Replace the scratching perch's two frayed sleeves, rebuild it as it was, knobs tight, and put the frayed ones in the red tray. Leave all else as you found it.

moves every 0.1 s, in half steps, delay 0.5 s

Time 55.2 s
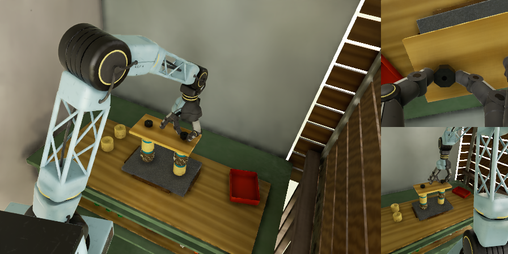C540 R517699475500600500414500551029t500472676i530599675m500525678r470605672e458578390

hold
R499500498500492500500
R500498500
hold
hold
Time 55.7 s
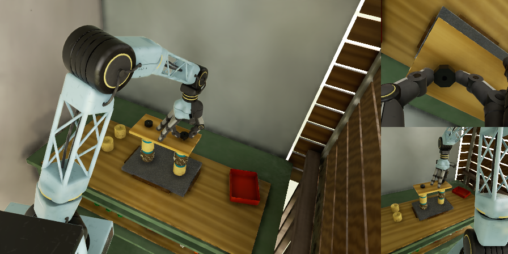C540 R518699475500600500402500478029t500472676i530599675m500525678r470605672e460579388

hold
hold
R500496500
R500494500
R500492500
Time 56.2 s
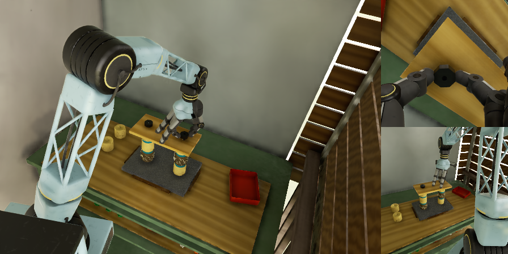C540 R517699475500600500403500475029t500472676i530599675m500525678r470605672e460578388

R500492500
hold
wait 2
R499494496
R500488490501500502500
R502486476
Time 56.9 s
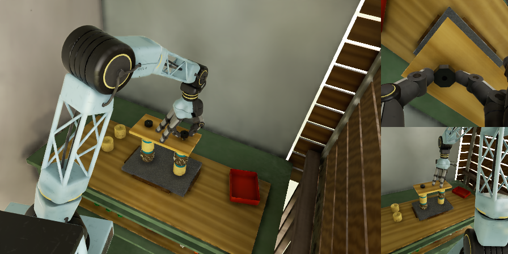C540 R518697475500600500403500475029t500472676i530599675m500525678r470605672e460578388

R505492464
R507504457
R507514460
R505526471
R501528484
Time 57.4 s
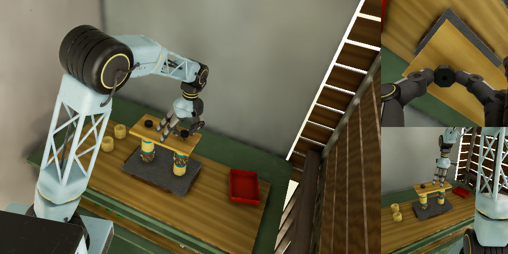C540 R518696473500600501403500475029t500472676i530599675m500525678r470605672e459577386

R500522493
R500514497t500511497i500500499m500484495r500502499
Rt500504499i500500499m500494499r500501500
R500504500t500499500i500501500m500501500
Ri500501500
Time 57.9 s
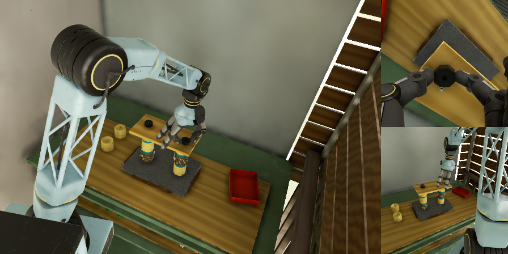C540 R519700465499600501403500475029t500472676i530599675m500525678r470605672e457576383

Rt500499500
Rt500499500m500500499
Rt500497500i500501499m500502500r500502499
Rt500492500i500509494m500506500r500508495
Ri500516490m500507500r500512491
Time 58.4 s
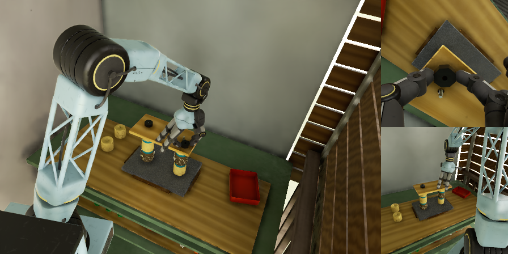C540 R519702464500600501403500475033t500471676i530599675m500528678r470605672e458577383

Rt500495500i500516490m500504500r500509493
Rt500499500i500515489r500513489
Ri500511491r500513490
hold
Ri500505496
hold
Rr500504496
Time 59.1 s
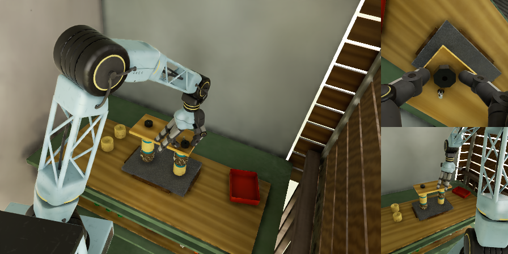C540 R519702464500600501403500475046t500464676i530615665m500534678r470611668e458577383

Rr500504496
R500498500t500498500m500502500
R500486500t500496500m500503500r500503497
R498472501m500503500
R497462502t500498500
R494460505500506500500t500499500r500503497
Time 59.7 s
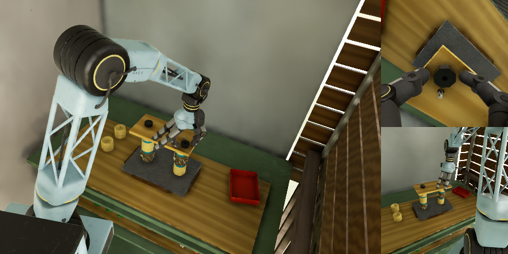C540 R519702464500600501403500475046t500464676i530625657m500534678r470621660e458577383

R482466513499526498500
R470474520497548500500
R465482524498566501500r500503497
R469488521500576500500
R470494520500580500500r500503497
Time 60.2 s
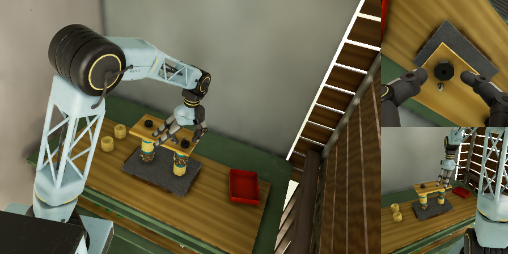C540 R518695465500600501403500476052t500461676i530625657m500537678r470620661e455576382

R469496521500580500500r500506494
R470496520498580501500
R470496520498580501500
R470496520500582500500
R470498520500580500500
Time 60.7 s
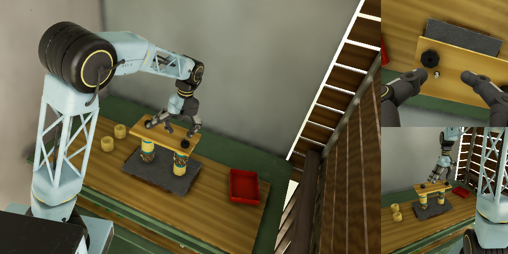C540 R511691470500600500405500532052t500461676i530625657m500537678r470618663e451575382

R469498519500580500500
R470500520500580500500
R470500523500580500500
R470500520500580500500
R470502520498580501500
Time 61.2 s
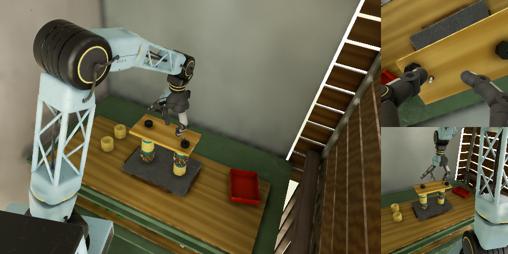C540 R503690475500600500450500586052t500461676i530625657m500537678r470619662e448575384

R470502520500580500500
R470502520500580500500
R469502519500580500500
R470504520500580500500
R471504522500580500500
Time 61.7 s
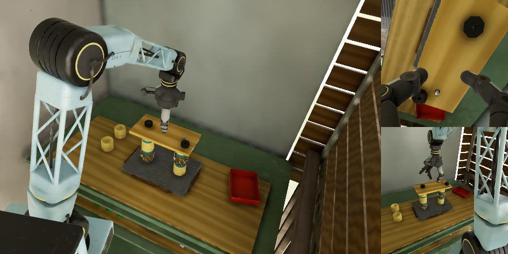C540 R495690481500600500518500598052t500461676i530625657m500537678r470619662e446575387

R469506521500580500500
R469506519500580500500
R469510521500578500500
R465516524500572500500
R467524523500556500500e503506518
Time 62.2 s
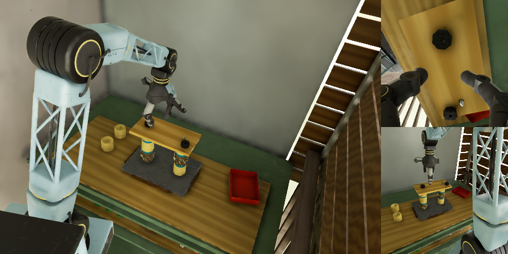C540 R488691486500600500578500562052t500461676i530625657m500537678r470619662e443575390

R478530514500532500500e506506515
R492532506
R498534501
R500528500
R502516499
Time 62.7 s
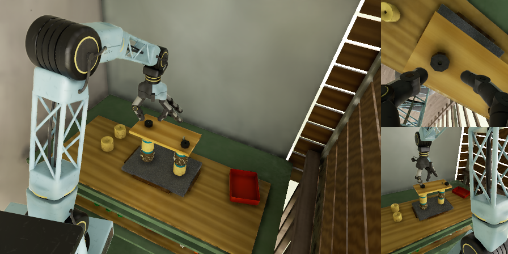C540 R479694492500600500600500503052t500461676i530625657m500537678r470619662e442576394

hold
hold
hold
Rt500503500m500497500
R501502502500502500500t500506500m500494500
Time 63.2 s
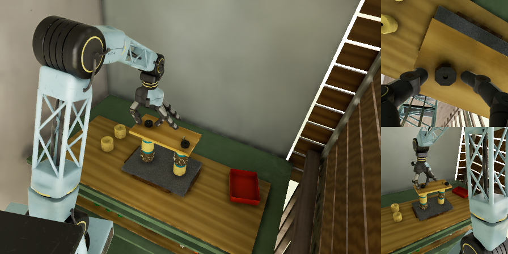C540 R478701492500600500600500498052t500461676i530625657m500537678r470619662e443577397

Rt500510500m500491500
R501500502500498500500t500511500m500489500
R500498500500484500500t500512500m500489500
R500500500500468500500t500502500m500499500
R500500500500450500500t500505498i500498501m500490497r500504496
R500500500501436502500t500513495i500495504m500477491r500501499
R500500500501424502500t500522491i500493506m500466485r500497502
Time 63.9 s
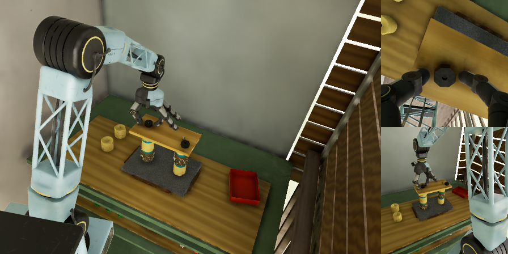C540 R478702493500600500600500498039t500467676i530625657m500530678r470619662e443578397

R500500500500414500500i500492506r500495504
R500498500500410500500t500523491i500492506m500466485r500495504
R500498500501408502500i500492506r500497502
R500498500501408502500i500492505r500498501
R500498500500408500500i500492505r500498501
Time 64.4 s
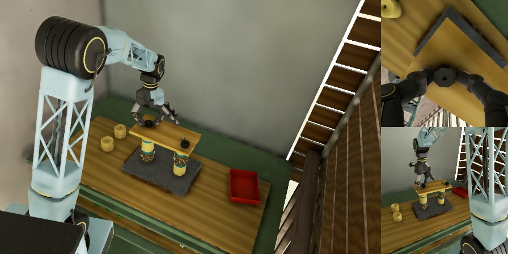C540 R478702493500600500593500536029t500473676i530621660m500525678r470617664e445578396

R500498500500410500500i500492505r500497502
R500498500500410500500i500492505r500495503
R500498500501408502500i500492505
R500498500501408502500
R500498500500408500500i500497501r500497501
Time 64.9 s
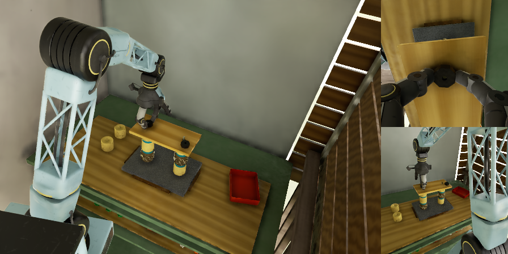C540 R478702493500600500539500592028t500473675i530609669m500525677r470609669e447578396

R500498500500408500500
R500498500500408500500r500497502e520502493
R500498500501410502500i500497501r500495502
R500498500501410502500
R500498500500410500500r500498501
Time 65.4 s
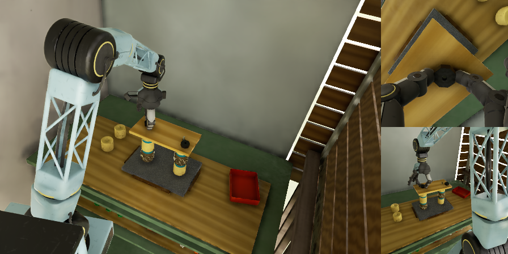C540 R478702493499600500460500592028t500473675i530599675m500525678r470604672e450578394

R500498500502408499500r500497501
R500496500502408499500
R500496500501408502500
R500498500500408500500
R498496501500422500500
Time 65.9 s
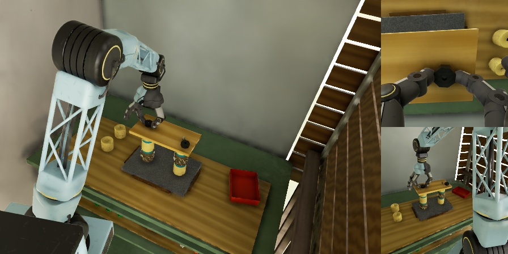C540 R479701493499600500406500535028t500473675i530595676m500525678r470597675e454578393

R498496501500456500500
hold
hold
R500498500500504500500t500519493m500471488
R500498500500506500500t500508498m500487496
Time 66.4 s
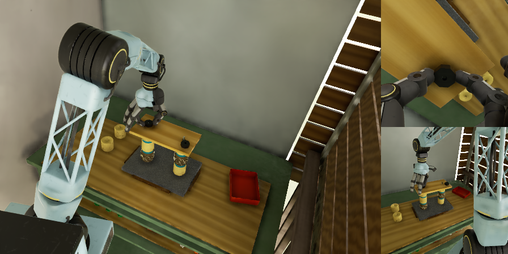C540 R479701493500600500410500456028t500473675i530595676m500525678r470594676e458579392

R498498501500508500500t500499500m500500501
R498498501500508500500m500501500
R500498500500508500500t500499500
R500498500500514500500m500500499
R500500500500542500500t500498499m500501499
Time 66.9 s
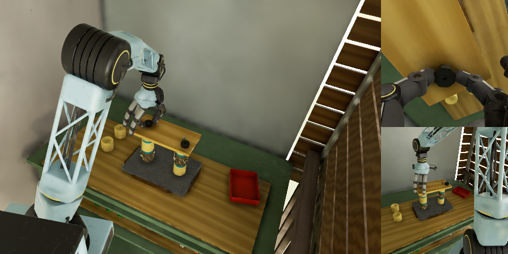C540 R479701493500600500416500446028t500473675i530595676m500525678r470594676e458579392

R499500498500572500500t500494500i500507497m500506500r500507497
R499500498500590500500t500490500i500516491m500510500r500518490
R500500500500592500500i500517490m500508500r500520489
R500500500500592500500t500495500i500516490m500504500r500518488
R500500500498592501500t500499500i500514490r500513490
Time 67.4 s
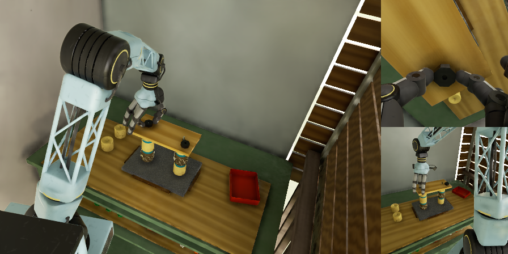C540 R479701493500600500411500455033t500471676i530595676m500528678r470594676e457579392

R500500500498594501500i500511491m500499500r500509492
R500500500499594498500i500508494
R500500500499592498500r500503497
R499498498500590500500r500502499
R500500500500590500500
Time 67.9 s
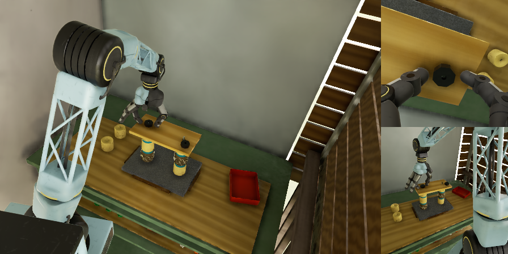C540 R478701493500600501405500531051t500462676i530614665m500536678r470616664e453578393

R500500500500590500500
R500500500500588500500
R500500500500588500500
R500500500498588501500
R500500500498588501500
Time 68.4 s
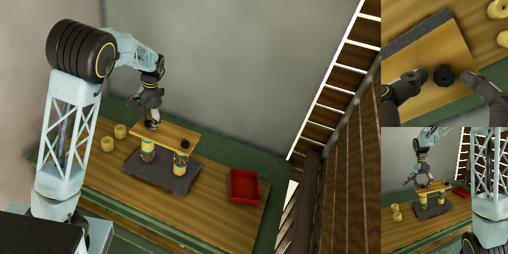C540 R479701493500600500458500591050t500462676i530624657m500536678r470625657e449578394

R500500500499588498500e497500502
R500498500499590498500
R500500500500590500500
R500500500500588500500
R500500500500588500500
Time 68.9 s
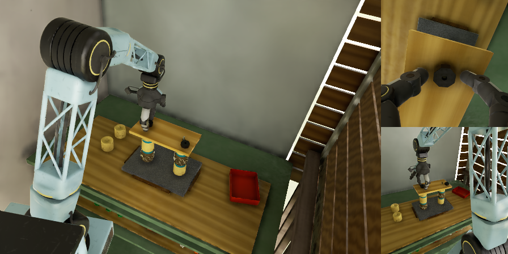C540 R478701493499600500535500594050t500462676i530624657m500536678r470625657e446578396

R500500500500588500500
R500500500500588500500
R500500500499588498500
R500500500497588500500
R500500500498588501500
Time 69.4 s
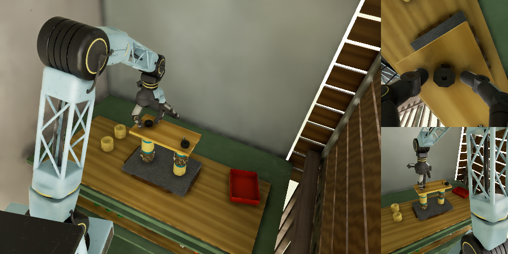C540 R478701493500600500591500541050t500462676i530624657m500536678r470625657e444577396

R500500500500590500500
R500500500500590500500
R498500501499588498500
R500500500499588498500
R500500500500588500500
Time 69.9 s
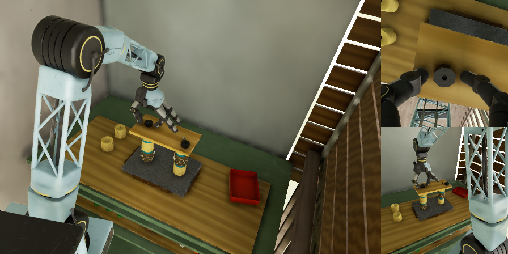C540 R478701493500600500593500464050t500462676i530624657m500536678r470625657e442578398

R500500500500586500500
R500500500500570500500
R500500500500554500500
R500500500500542500500
R502500499498538501500
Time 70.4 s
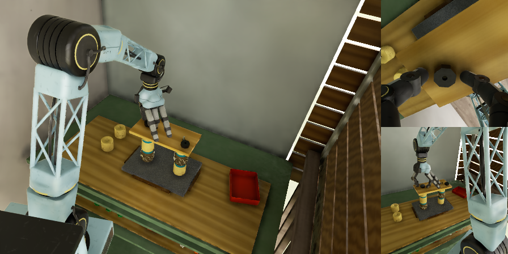C540 R478701493500600500540500408050t500462676i530624657m500536678r470625657e438577399

R500500500498538501500
R500498500499532498500t500502500m500497500
Rt500506500m500494500
R500500500500500500500t500509500m500491500
R502500499500492500500t500511500m500489500
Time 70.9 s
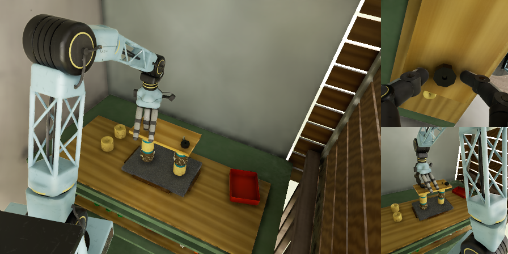C540 R478701493500600501487501401050t500462676i530624657m500536678r470625657e437578399

R502500499500492500500t500511500m500489500
R500500500500492500500t500501500m500499500
R500500500500480500500t500503499i500498502m500493497r500499501
R500502500500448500500t500508497i500494505m500484494r500495504
R500500500500422500500t500512495i500493506m500478491r500492507
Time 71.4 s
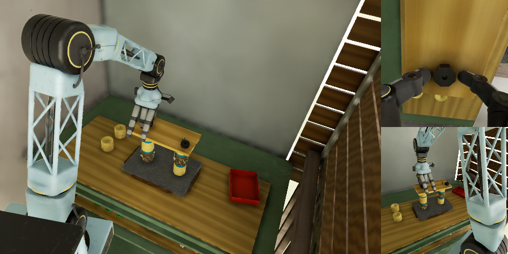C540 R478701493500600500471500404037t500468676i530624657m500529678r470625657e436578400

R500500500501410502500i500492506m500480492r500492506
R498498501501408502500t500514495i500492506m500478492r500492506
R500498500503408500500i500492506r500492506
R498498501502408499500t500514496i500492505r500492505
R498498501500408500500i500492505r500492505
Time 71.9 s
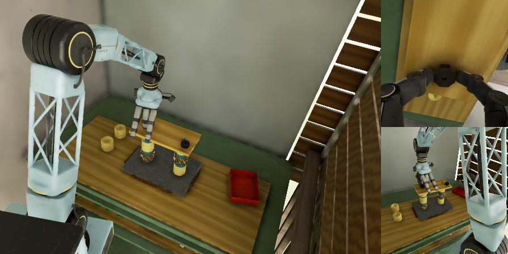C540 R479701492500600500497500400030t500472676i530621660m500525678r470622660e437578399

R500498500500408500500i500492505r500492505
R500498500501410502500t500513496i500492505r500492505
R500498500501410502500
R500498500501408502500
R500498500500408500500
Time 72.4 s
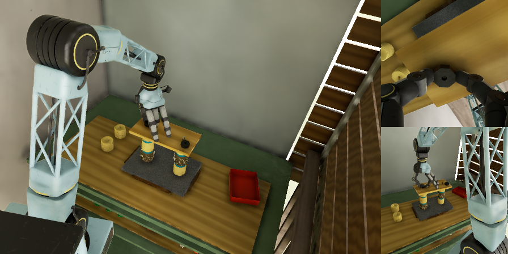C540 R479701493500600500571500429029t500472675i530609669m500525677r470609669e440578398

R500498500502408499500
R500498500501408502500
R500498500501408502500
R500500500500408500500
R499498498500408500500
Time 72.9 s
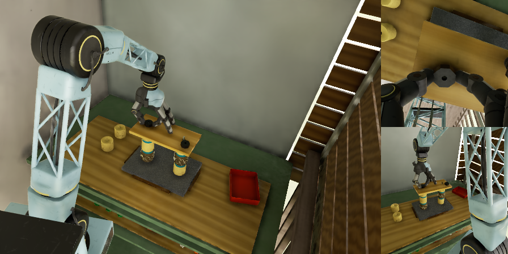C540 R479701493500600500600500502029t500472675i530600675m500525677r470600675e442578397

R500498500501410502500
R500498500501410502500
R500498500500408500500
R500498500500408500500
R500498500500408500500
